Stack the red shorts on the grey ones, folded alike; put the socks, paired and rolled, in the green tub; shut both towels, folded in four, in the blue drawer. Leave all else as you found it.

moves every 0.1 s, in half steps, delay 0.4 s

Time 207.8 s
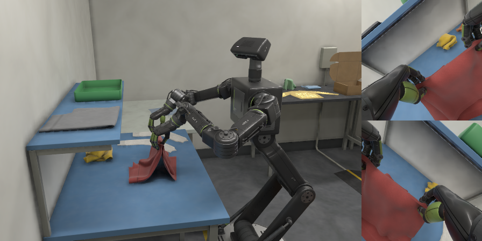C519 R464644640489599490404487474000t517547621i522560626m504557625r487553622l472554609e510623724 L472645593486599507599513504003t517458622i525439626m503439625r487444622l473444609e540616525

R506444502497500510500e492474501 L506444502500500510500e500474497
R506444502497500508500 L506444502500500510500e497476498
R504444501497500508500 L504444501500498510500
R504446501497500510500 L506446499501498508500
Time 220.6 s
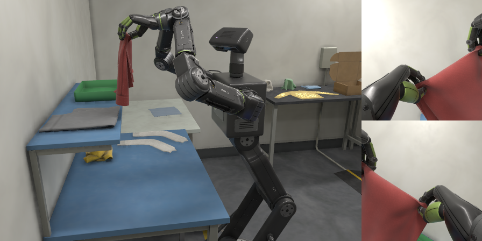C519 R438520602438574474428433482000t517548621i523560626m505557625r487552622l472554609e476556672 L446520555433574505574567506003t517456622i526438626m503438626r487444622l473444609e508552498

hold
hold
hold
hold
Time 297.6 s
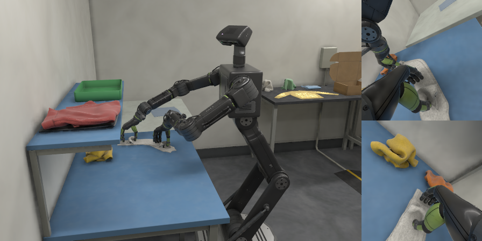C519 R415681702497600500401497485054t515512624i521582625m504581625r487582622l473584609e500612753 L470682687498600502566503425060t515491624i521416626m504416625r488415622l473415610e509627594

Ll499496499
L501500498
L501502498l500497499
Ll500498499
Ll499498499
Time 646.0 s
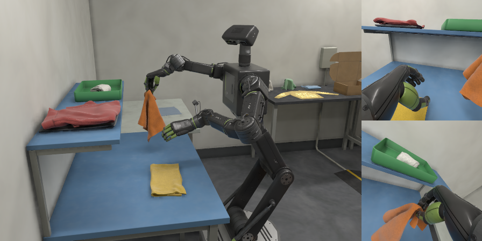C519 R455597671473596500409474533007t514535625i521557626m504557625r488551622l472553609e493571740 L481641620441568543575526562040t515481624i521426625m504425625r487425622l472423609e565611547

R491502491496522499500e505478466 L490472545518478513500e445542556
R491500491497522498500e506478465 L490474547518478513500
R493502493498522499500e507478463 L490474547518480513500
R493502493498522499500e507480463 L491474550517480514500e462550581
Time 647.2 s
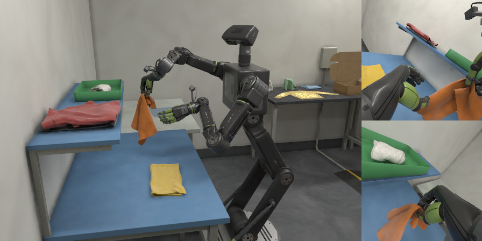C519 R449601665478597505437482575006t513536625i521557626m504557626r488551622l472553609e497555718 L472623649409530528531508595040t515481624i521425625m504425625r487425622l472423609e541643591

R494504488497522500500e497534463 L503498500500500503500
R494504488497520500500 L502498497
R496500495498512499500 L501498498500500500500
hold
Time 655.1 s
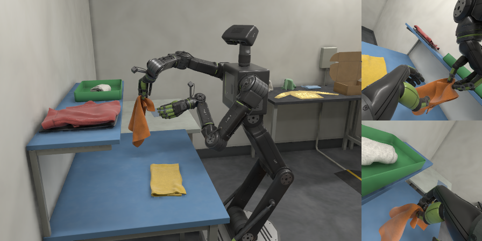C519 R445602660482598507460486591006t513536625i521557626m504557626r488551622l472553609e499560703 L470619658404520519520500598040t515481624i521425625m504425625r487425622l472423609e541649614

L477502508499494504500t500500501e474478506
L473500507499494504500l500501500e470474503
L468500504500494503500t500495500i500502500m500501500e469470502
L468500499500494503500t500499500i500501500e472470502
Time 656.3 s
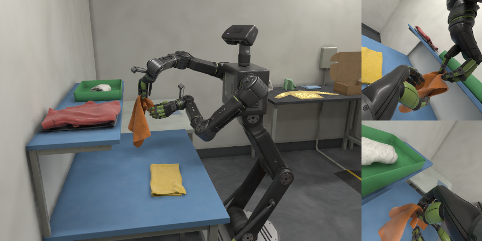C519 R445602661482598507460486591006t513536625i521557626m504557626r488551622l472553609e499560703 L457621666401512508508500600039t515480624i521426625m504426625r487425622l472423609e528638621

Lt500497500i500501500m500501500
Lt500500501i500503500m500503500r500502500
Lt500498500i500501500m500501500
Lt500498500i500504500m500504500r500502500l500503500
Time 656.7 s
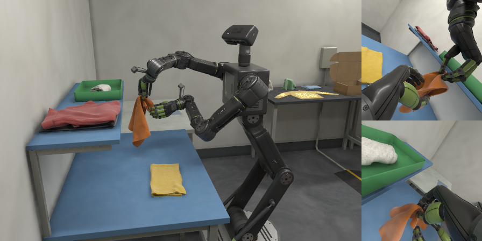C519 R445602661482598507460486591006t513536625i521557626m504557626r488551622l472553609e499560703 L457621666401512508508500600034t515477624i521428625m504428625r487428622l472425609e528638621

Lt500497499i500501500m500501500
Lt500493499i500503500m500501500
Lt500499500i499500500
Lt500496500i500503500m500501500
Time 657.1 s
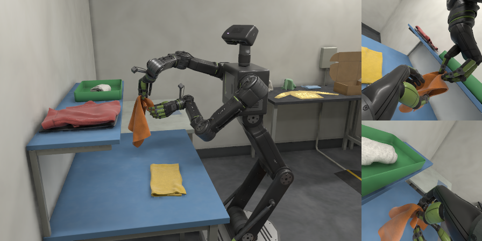C519 R445602661482598507460486591006t513536625i521557626m504557626r488551622l472553609e499560703 L457621666401512508508500600030t515475624i521430625m504430625r487430621l472428609e529638621

Lt500501500i500501500r500505500l501505500
Lt500495499i500503500m500502500
Lt500501500i500499500m500499500r500505500
Lt500496500i500502500m500501500l500502500
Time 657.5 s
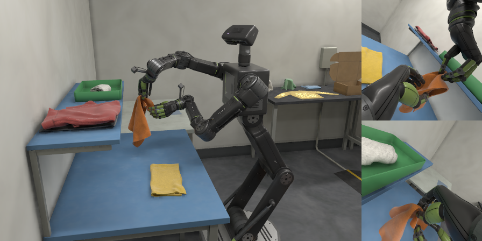C519 R445602661482598507460486591006t513536625i521557626m504557626r488551622l472553609e499560703 L457621666401512508508500600023t515470624i521433625m504432625r487432621l472431609e529638621

Lt500502501i500501500r500502500
Lt500497499i500503499l500501500
Lt500503500i500501500m500502500r500497500l500497500
Lt500500501i500502500m500504500r500499500l500499500
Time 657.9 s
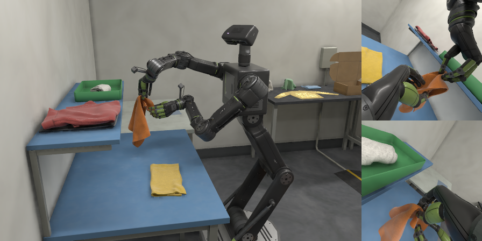C519 R445602661482598507460486591006t513536625i521557626m504557626r488551622l472553609e499560703 L457621666401512508508500600019t515468623i521435625m504433625r487437621l473435609e529638621

Lt500499500i500499500m499500500r500501500l500501500
Lt500499500i500502500m500503500r500501500l500501500
Lt500497499m500501500r500504500l500505500
Lt500501501m500502501r500499500l500499500
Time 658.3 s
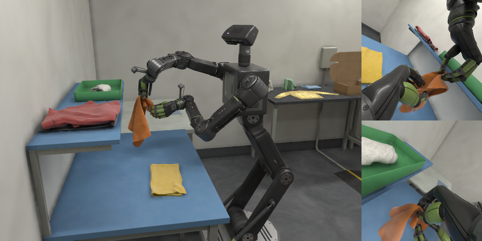C519 R445602661482598507460486591006t513536625i521557626m504557626r488551622l472553609e499560703 L457621666401512508508500600018t515468623i521437625m504435625r487437621l473435609e529638621

Lt500497500i501500500m500500499r500502500l500502500
Lt500492498i500502499m500502499r500502500l500502500
Lt501488497i500505499m500503499r500504500
Lt501490497
Ll500501500
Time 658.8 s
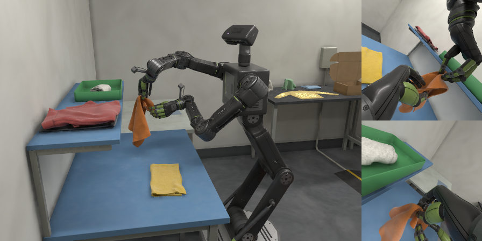C519 R445602661482598507460486591006t513536625i521557626m504557626r488551622l472553609e499560703 L457621666401512508508500600014t515467624i521438625m504437625r487440622l472438609e529638621

Lt500496498i500503499m500502499r500501500l500502500
Lt500495499r500501500
Lm500502500
hold
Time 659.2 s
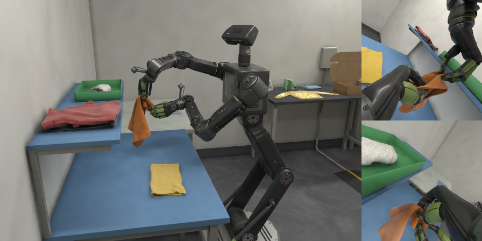C519 R445602661482598507460486591006t513536625i521557626m504557626r488551622l472553609e499560703 L457621666401512508508500600002t516458622i521442624m504440624r487442622l472440609e529638621

Li500505499r500501500l500501500
Lt500495498m500502499r500502500
Ll500502500
Li499506498
hold
L503498500
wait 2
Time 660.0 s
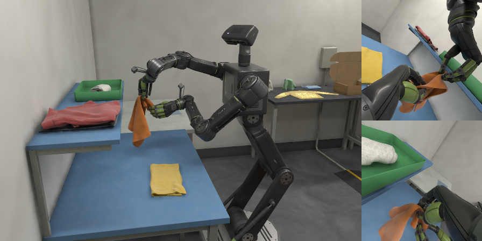C519 R445602661482598507460486591006t513536625i521557626m504557626r488551622l472553609e499560703 L457621666401512508508500600000t516457622i521441625m504442624r487445622l472443609e529638621

Rt502503500r500501500l500501500
Rt502500500i500501500m500502500r500505500l500505500
Rt502497500i500504500m500504500r500508500l500508500
Rt501496499i500505500m500504500r500511500l500510500
Rt500496499m500503500
Rl500505500
Rt500499500 L503496500
hold
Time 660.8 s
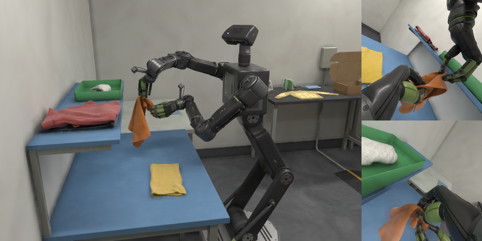C519 R445602661482598507460486591008t515535625i521558626m504559626r488555622l472557609e499560703 L457621666401512508508500600000t516457622i521441625m504442624r487445622l472444609e529638621

Rt500493500i500507500m500507500r500507500l500507500
L503498500
hold
hold
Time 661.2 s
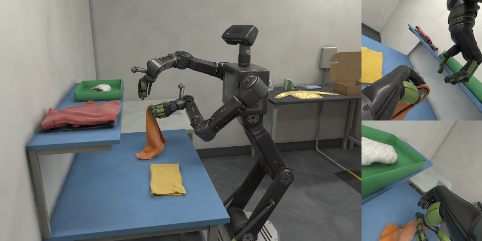C519 R445602661482598507460486591015t515531624i521562626m504562626r488563622l472565609e499560703 L457621666401512508508500600000t516457622i521441625m504443624r487445622l472444609e529638621

hold
hold
Rt500494500i500506500m500506500r500506500l500506500
hold
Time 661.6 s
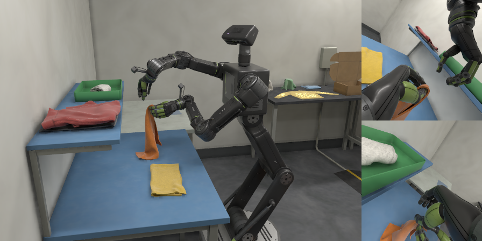C519 R445602661482598507460486591028t515525624i521568626m504568626r488569622l472571609e499560703 L457621666401512508508500600000t515457622i521441625m504443624r487445622l472444609e529638621

hold
hold
hold
hold
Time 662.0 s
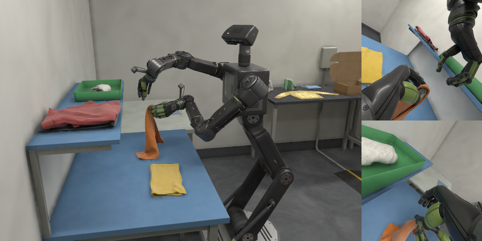C519 R445602661482598507460486591031t515524624i521570626m504570626r488571622l472572609e499560703 L457621666401512508508500600000t515457622i521441625m504443624r487445622l472444609e529638620

R503494500t500494500i500505500m500506500r500505500l500506500
R503486500
R503478502
R504474505
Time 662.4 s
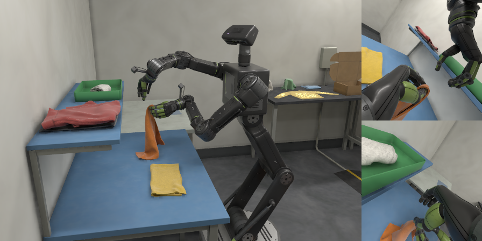C519 R445602661482598507460486591041t515519624i521575626m504575626r488576622l472577609e499560703 L457621666401512508508500600000t515457622i521441625m504443624r487445622l472444609e529638621

R502470521498496503500t501501500m500499500r500499500l500499500 L503498500500502500500
R500464547496486509500r500499500e498456575 L504496495500504497500e493494485
R501462567493478513500i500499499m500498499l500498500e506438605 L504496491500504497500
R505468575492474511500t500501500r500499500e514440611 L505496489500506497500
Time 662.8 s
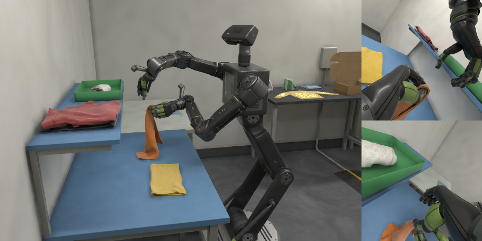C519 R445600661482598507460486591051t514514624i521579626m504580626r488580622l472583609e499559703 L457621666401512508508500600000t515457622i521441625m504443624r487445622l472444609e529638621

R505478575490476510500t500503500i500498500m500499500e514464614 L505498486499508494500e511512481
R506488573490476510500t500508499i500497500m500498500r500499500l500499500e511488614 L504496481497508493500e515516479
R504498577489478512500t500503500i500499500m500500501e515504619 L502494474497512490500e517516470
R502506586486480512500t500499500m500499500e524516628 L500492466497516488500e516512460
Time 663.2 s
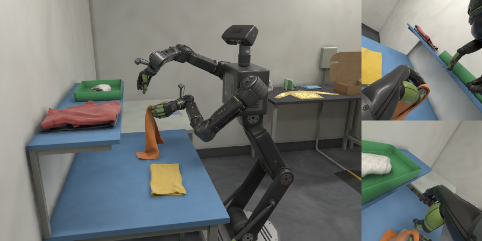C519 R444593669475597502452486587050t515514624i521579626m504579625r488580622l472582609e500550717 L457620665401514510510500600000t515457622i521441625m504443624r487445622l472444609e528637618

R505514592483480510500e532530634 L499488460496518485500e510502448
R507520593483480510500e543542632 L498486459496520485500e505492442
R508524587483480510500e550550622 L498482459495520486500e503486441
R511526577483480510500 L496480458495518486500
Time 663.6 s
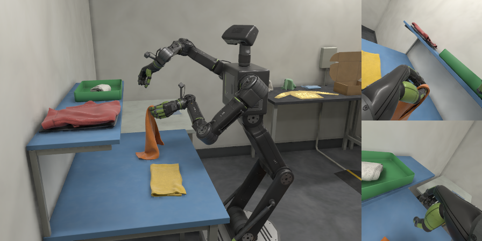C519 R445590686468594490438488578042t515520624i521577625m504578625r488579622l472580609e503545743 L457620661403520517517501598000t515457622i521442625m504443624r487445622l472444609e531640613

R513528561483482510500 L494478461496518485500
R518532540483484510500 L493478468494518484500
R523536519482488512500 L493474473491516481500
R527544507481494513500 L492466477490514480500
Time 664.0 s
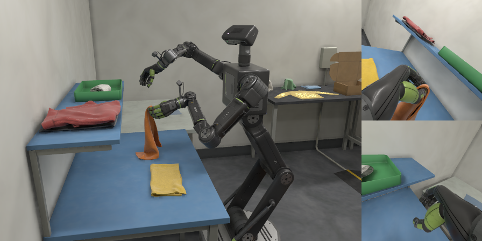C519 R445594705464589472428492568046t515517624i521577625m504578625r488579622l472580609e513554772 L457619653410531530532501595000t515457622i521442625m504443624r487445622l472444609e533639601

R530552502479498512500 L491460481489512477500
R536560499477500511500 L490456483488510476500e462442488
R536564494477500511500 L491452486486510478500e461432486
R536564491477500511500 L491450486486510478500e463432493
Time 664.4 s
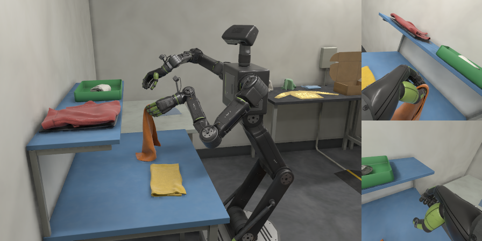C519 R448601715461581456420494560046t515517624i521577625m504578625r488579622l472580609e524566789 L455614647419544539544501590000t515457622i521442625m504443624r487445622l472444609e532634592

R534558490479500512500 L491450489486510478500e466440505
R531550488479500512500 L491452491486510478500
R527542483483502510500 L492458497488504476500
R525536476486506509500 L493462503489492477500e466432527
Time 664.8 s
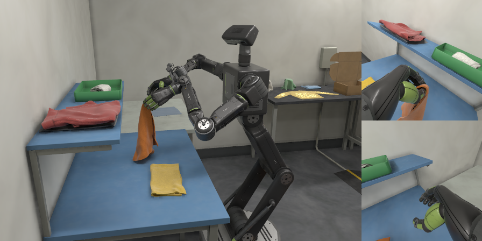C519 R454613714456571445420496560046t515516624i521577625m504577625r488579622l472580609e530576795 L453607643430559541551501586000t515457622i521442625m504443624r487445622l472444609e524623589

R523530465489508509500e463536476 L495464511490486480500e469398509
R524526456490510510500e453550469 L493466513490484480500e478366496
R526522447491510509500e447560457 L492466511490482480500e484364506
R524520439491510509500e448574445 L494466515491482481500e493378530
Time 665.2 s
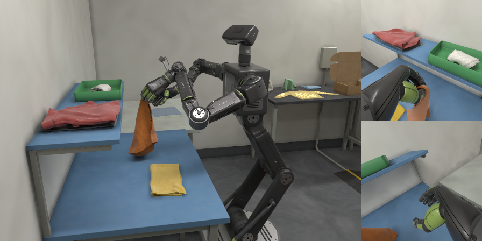C519 R461626711450556434420500561046t515516624i521577625m504577625r488579622l472580609e532583797 L451597642446575537556500583000t514457622i521442624m504443624r487445622l472444609e517610592

R522520432490510510500e451588435 L495470521490482480500e496394546
R521514429490510510500e458592425 L494470525490482480500e500406562
R517508443493508507500e473572438 L496476522493486485500e500436554
R508504471 L500486510e501474526
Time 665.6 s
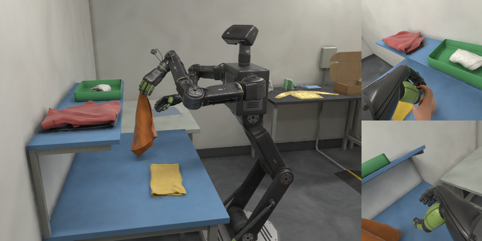C519 R465632702442546433425500566046t515516624i521577625m504577625r488579622l472580609e522594790 L449591644455586524546499589000t514457622i521442624m504443624r487445622l472444609e512584594

R504498491
hold
hold
hold
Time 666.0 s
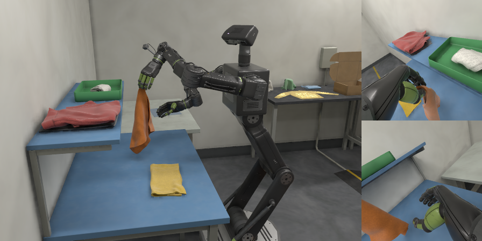C519 R469635689434538435430500571046t515516624i521577625m504577625r488579622l472580609e514612776 L447585649464593513534500594000t514457622i521442624m504442624r487445622l472444609e512565605

hold
R502500497 L502498497
L504498495
R502498497
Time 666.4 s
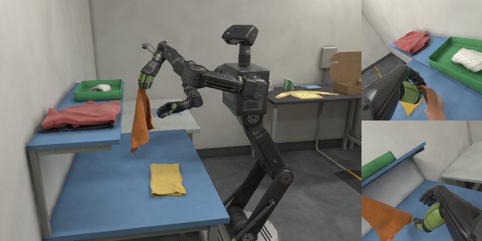C519 R469635688434537435430500571046t515516624i521577625m504577625r488579622l472580609e513613775 L447585649465593513534500594000t514457622i521443624m504442624r487445622l472444609e512564605

hold
hold
hold
hold
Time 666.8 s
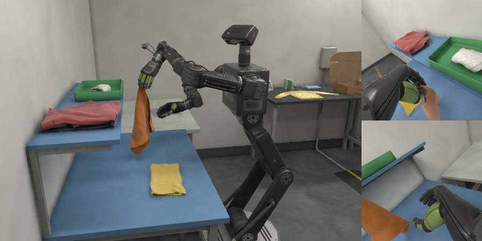C519 R469635687434537435430500571046t515516624i521577625m504577625r488579622l472580609e513613774 L447585649465593513534500594000t514457622i521443624m504442624r487445622l472444609e512564605

hold
hold
hold
hold
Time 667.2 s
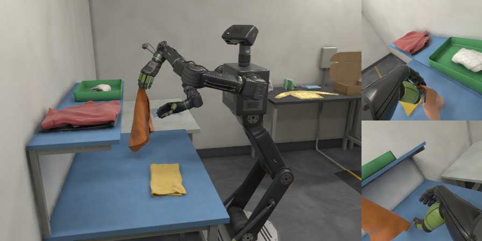C519 R469635687434537435430500571046t515516624i521577625m504577625r488579622l472580609e513613774 L447585649465593513534500594000t514457622i521443624m504442624r487445622l472444609e512564605

hold
hold
hold
hold
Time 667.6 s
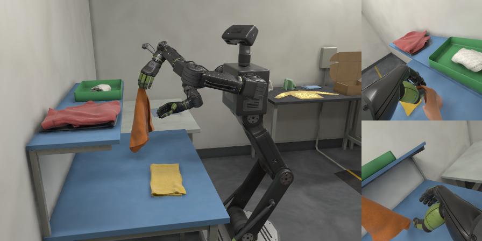C519 R469635687434537435430500571046t515516624i521577625m504577625r488579622l472580609e513613774 L447585649465593513534500594000t514457622i521443624m504443624r487445622l472444609e512564605

hold
hold
hold
hold
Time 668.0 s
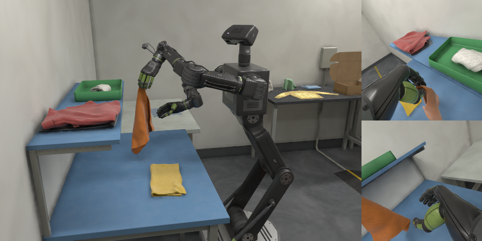C519 R469635687434537435430500571046t515516624i521577625m504577625r488579622l472580609e513613774 L447585649465593513534500594000t514457622i521443624m504443624r487445622l472444609e512564605

hold
hold
hold
hold
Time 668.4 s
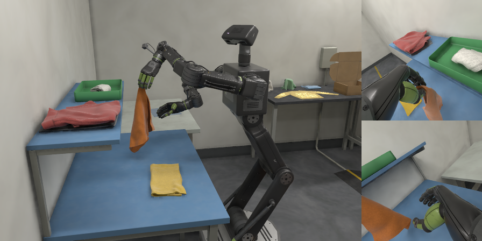C519 R469635687434537435430500571046t515516624i521577625m504577625r488579622l472580609e513613774 L447585649465593513534500594000t514457622i521443624m504442624r487445622l472444609e512564605

hold
hold
hold
hold
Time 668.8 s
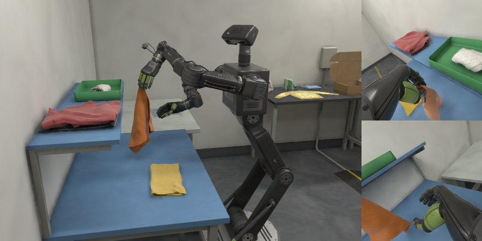C519 R469635687434537435430500571046t515516624i521577625m504577625r488579622l472580609e513613774 L447585649465593513534500594000t514457622i521443624m504442624r487445622l472444609e512564605

hold
hold
hold
hold
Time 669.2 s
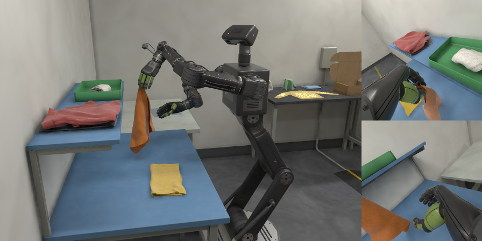C519 R469635687434537435430500571046t515516624i521577625m504577625r488579622l472580609e513613774 L447585649465593513534500594000t514457622i521443624m504443624r487445622l472444609e512564605

hold
hold
hold
hold
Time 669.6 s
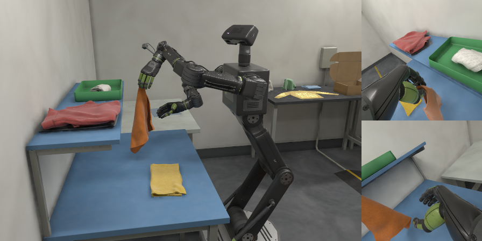C519 R469635687434537435430500571046t515516624i521577625m504577625r488579622l472580609e513613774 L447585649465593513534500594000t514457622i521443624m504443624r487445622l472444609e512564605

hold
hold
hold
hold
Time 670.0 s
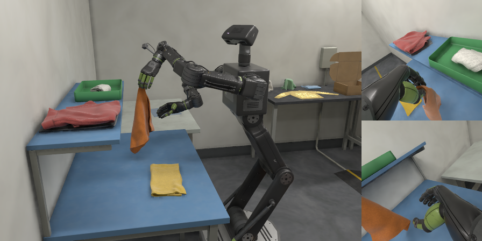C519 R469635687434537435430500571046t515516624i521577625m504577625r488579622l472580609e513613774 L447585649465593513534500594000t514457622i521443624m504442624r487445622l472444609e512564605

hold
hold
hold
hold
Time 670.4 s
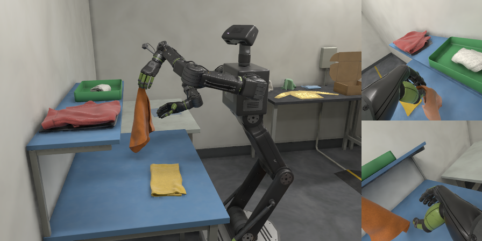C519 R469635687434537435430500571046t515516624i521577625m504577625r488579622l472580609e513613774 L447585649465593513534500594000t514457622i521443624m504442624r487445622l472444609e512564605

hold
hold
hold
hold
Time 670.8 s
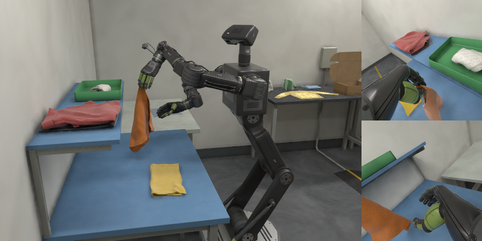C519 R469635687434537435430500571046t515516624i521577625m504577625r488579622l472580609e513613774 L447585649465593513534500594000t514457622i521443624m504442624r487445622l472444609e512564605

hold
hold
hold
hold
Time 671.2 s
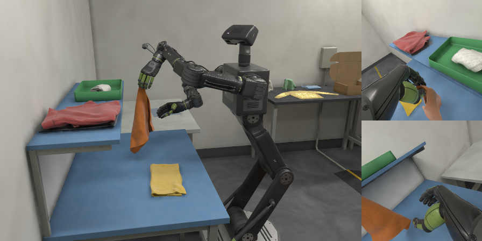C519 R469635687434537435430500571046t515516624i521577625m504577625r488579622l472580609e513613774 L447585649465593513534500594000t514457622i521443624m504442624r487445622l472444609e512564605

hold
hold
hold
hold
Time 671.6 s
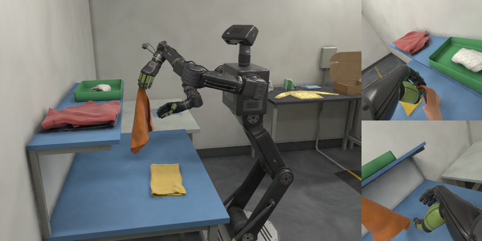C519 R469635687434537435430500571046t515516624i521577625m504577625r488579622l472580609e513613774 L447585649465593513534500594000t514457622i521443624m504443624r487445622l472444609e512564605

hold
hold
hold
hold
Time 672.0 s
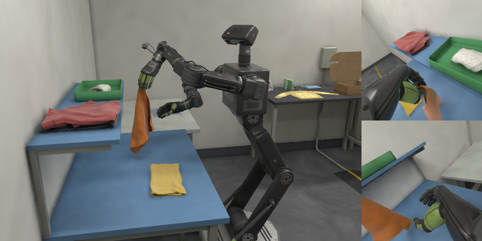C519 R469635687434537435430500571046t515516624i521577625m504577625r488579622l472580609e513613774 L447585649465593513534500594000t514457622i521443624m504442624r487445622l472444609e512564605

hold
hold
hold
hold
